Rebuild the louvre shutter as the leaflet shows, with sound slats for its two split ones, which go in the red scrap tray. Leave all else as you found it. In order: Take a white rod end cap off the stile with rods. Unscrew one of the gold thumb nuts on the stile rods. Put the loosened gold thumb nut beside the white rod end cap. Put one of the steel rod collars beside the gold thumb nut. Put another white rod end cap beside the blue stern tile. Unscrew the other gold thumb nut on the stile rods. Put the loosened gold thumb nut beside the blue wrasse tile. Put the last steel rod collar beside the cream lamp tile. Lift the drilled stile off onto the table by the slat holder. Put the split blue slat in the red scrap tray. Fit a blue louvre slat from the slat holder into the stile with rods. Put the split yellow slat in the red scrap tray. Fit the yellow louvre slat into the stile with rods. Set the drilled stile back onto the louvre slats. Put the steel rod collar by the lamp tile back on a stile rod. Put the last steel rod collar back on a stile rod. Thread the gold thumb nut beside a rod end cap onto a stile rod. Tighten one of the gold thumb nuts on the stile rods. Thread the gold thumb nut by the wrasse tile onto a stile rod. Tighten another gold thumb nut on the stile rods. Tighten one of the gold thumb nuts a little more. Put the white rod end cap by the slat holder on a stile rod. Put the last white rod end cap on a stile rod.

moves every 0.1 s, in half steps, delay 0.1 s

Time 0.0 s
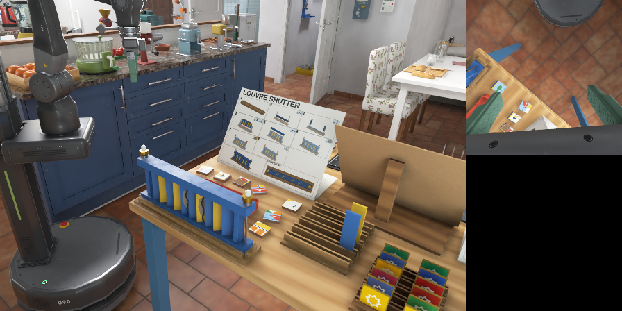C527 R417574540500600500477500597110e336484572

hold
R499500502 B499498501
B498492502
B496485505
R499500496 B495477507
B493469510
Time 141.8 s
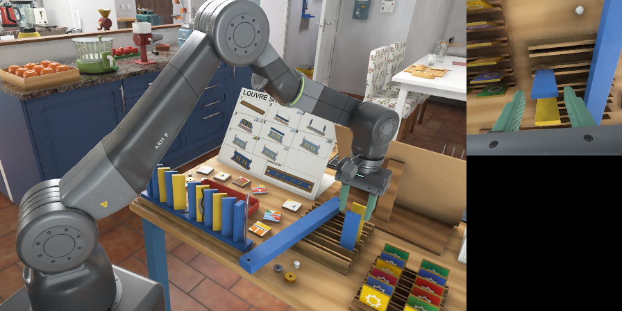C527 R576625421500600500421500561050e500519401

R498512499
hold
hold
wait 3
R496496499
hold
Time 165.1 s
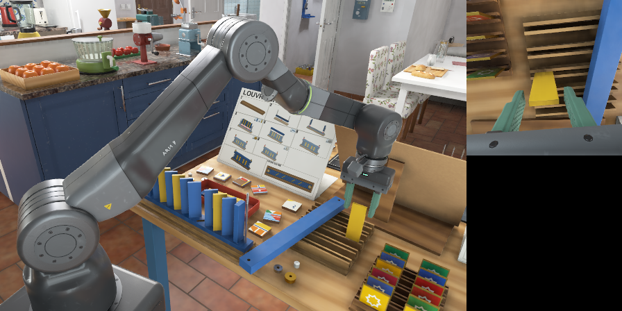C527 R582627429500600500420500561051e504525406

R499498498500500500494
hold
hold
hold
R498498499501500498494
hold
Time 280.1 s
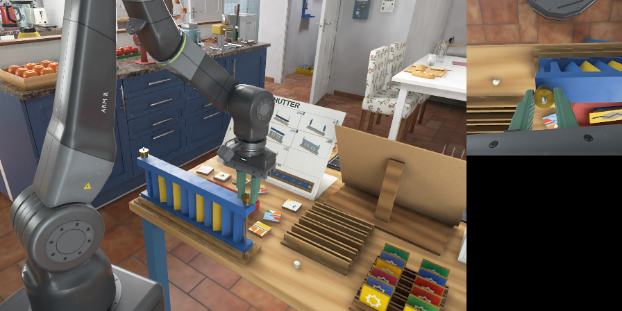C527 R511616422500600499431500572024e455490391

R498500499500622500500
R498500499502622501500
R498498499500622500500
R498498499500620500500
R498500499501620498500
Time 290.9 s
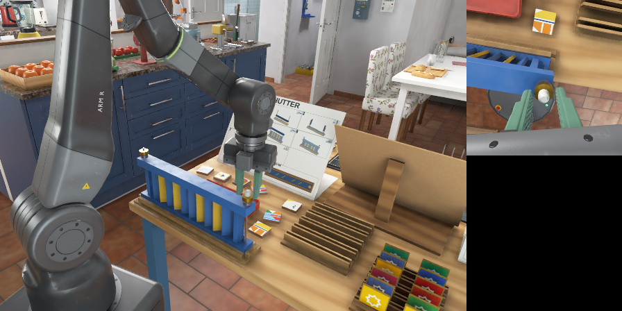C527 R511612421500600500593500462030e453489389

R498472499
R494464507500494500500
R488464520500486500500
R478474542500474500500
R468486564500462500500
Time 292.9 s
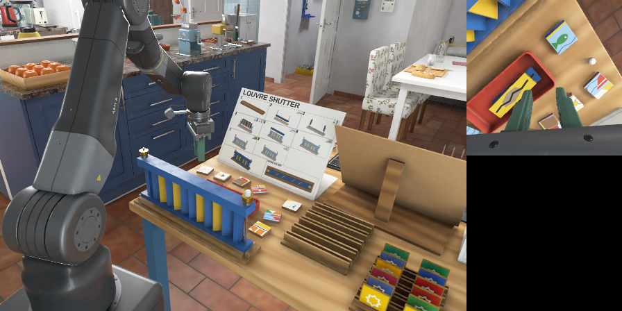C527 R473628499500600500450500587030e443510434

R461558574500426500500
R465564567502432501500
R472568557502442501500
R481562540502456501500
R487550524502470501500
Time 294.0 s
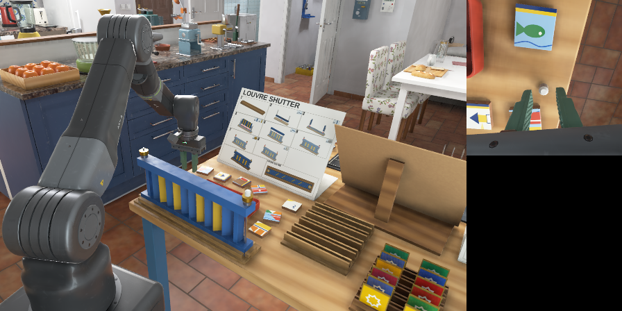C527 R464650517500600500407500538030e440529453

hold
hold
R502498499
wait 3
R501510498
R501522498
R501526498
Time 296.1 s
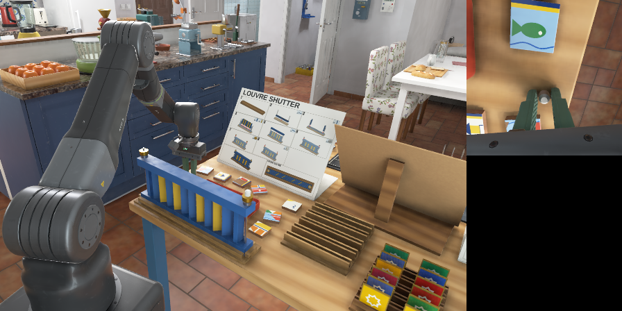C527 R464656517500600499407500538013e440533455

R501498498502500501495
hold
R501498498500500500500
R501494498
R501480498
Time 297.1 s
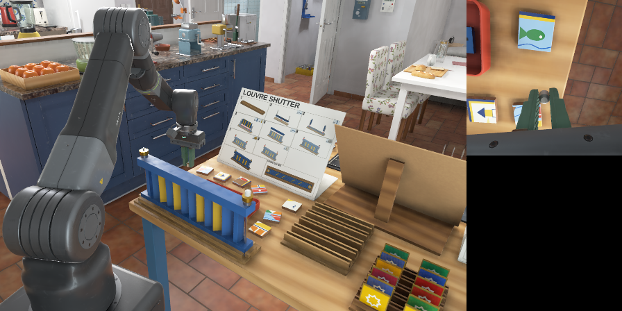C527 R461638514500600500407500538013e438520446

R464414449
R457418443
R457424439
R453430436
R450434433
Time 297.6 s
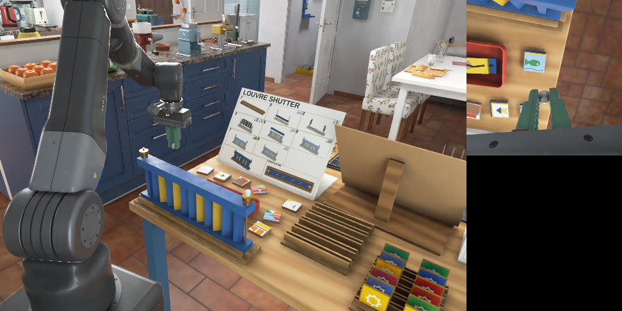C527 R451618500500600500407500538013e431502426

R448438430
R450448431
R453460436
R464478449
R476496465
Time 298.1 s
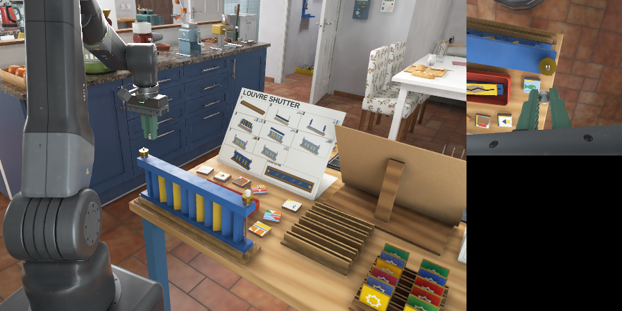C527 R438604482500600500407500538013e426492406

R488502482
hold
R501500498
hold
hold
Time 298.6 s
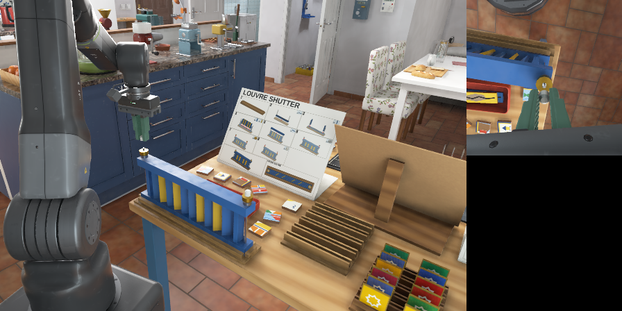C527 R436604479500600500407500538013e425491405

hold
R501514498
R501526498
R501528498
R501522498
R501518498
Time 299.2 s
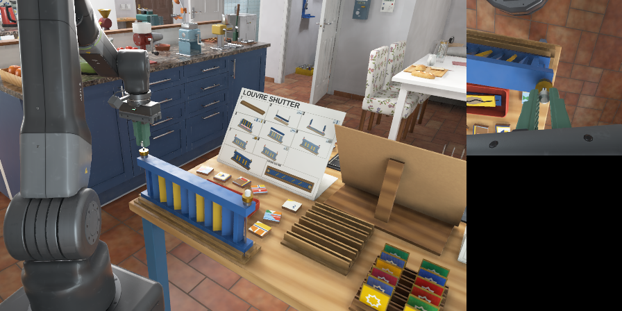C527 R436610479500600500407500538013e425493408

R501516498
R501514498
R501514498
hold
R501514498
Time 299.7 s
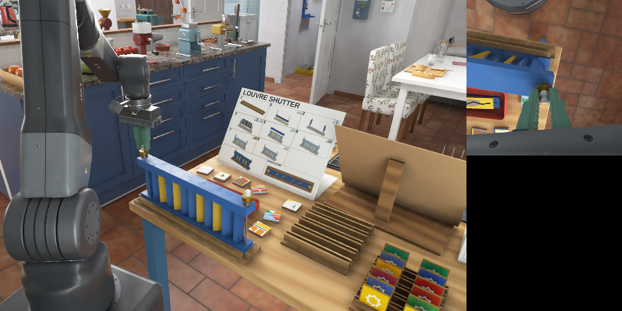C527 R436612479500600500407500537013e425493410

hold
hold
R501508498
R501502498
R501498498
R501494498
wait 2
R501494498
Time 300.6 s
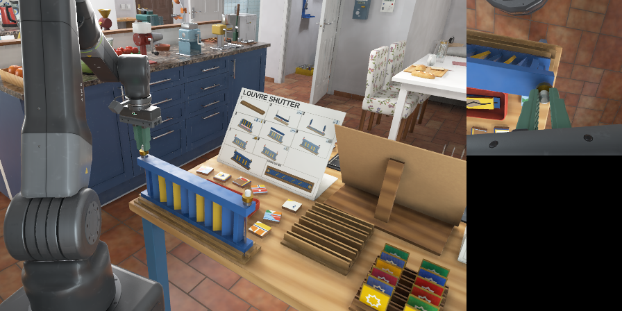C527 R436612479500600500407500538013e425493409

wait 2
R501498498
R501500498
R499500498
hold
R501498498
hold
R501498498500500500537
hold
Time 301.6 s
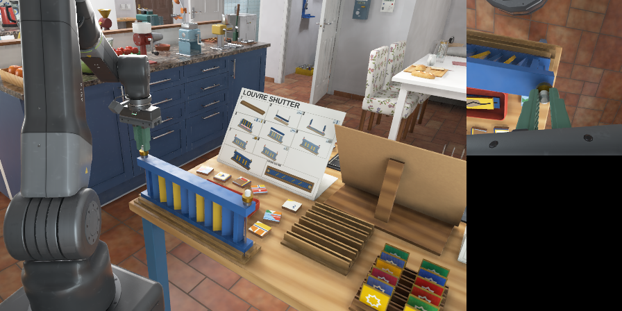C527 R436612479500600500407500538013e425493409

hold
hold
hold
hold
R501496498
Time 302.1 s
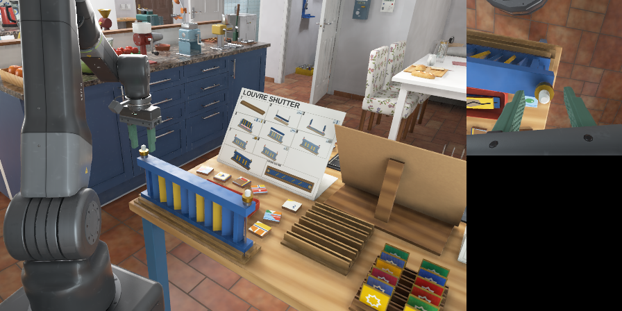C527 R436612479500600500407500538050e425493409

R501480498
R502458494
R501434480
R503418466
R503412449
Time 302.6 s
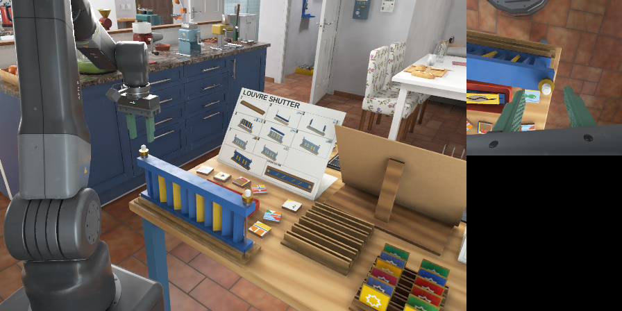C527 R436599476500600500407500538050e426489399

R506414439
R505426437
R505444443
R503472457
R503494472
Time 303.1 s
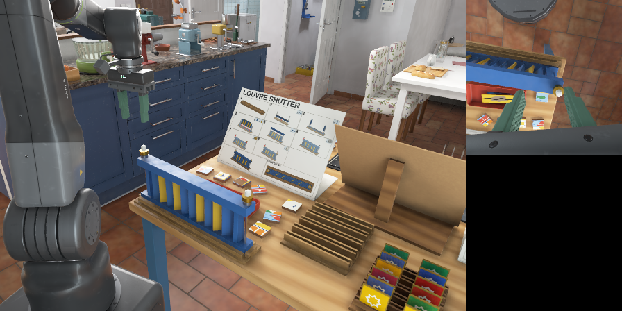C527 R437581460500600500407500538050e428485377

R502502486
hold
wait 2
R500500500
R500502500
R499502502
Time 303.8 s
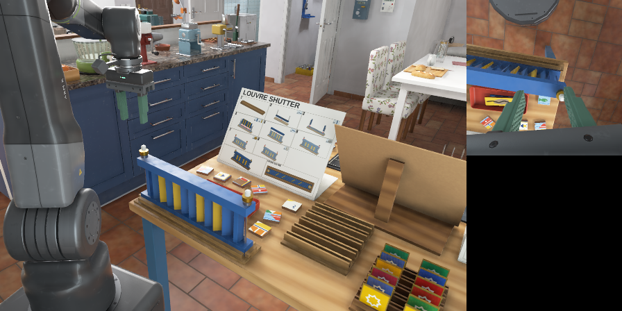C527 R437582459500600500407500538050e428484376

hold
hold
hold
hold
hold
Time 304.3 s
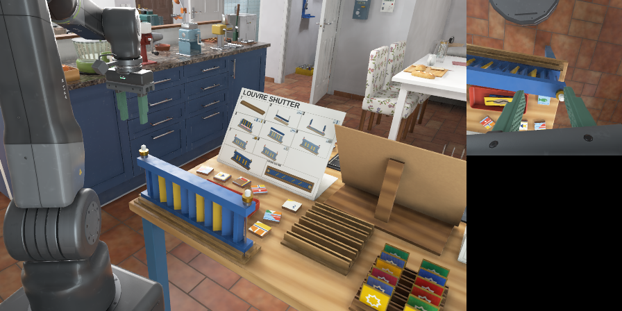C527 R437582459500600500407500538050e428484376

hold
hold
hold
hold
hold
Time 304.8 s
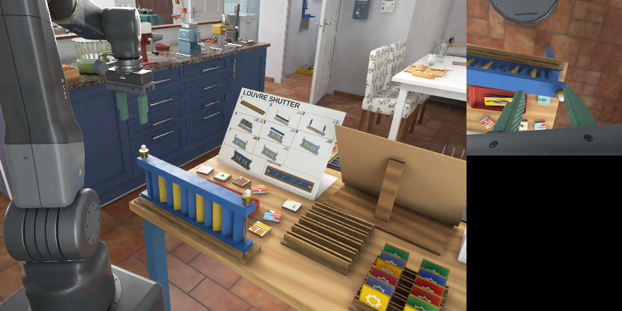C527 R437582459500600500407500538050e428484376

done
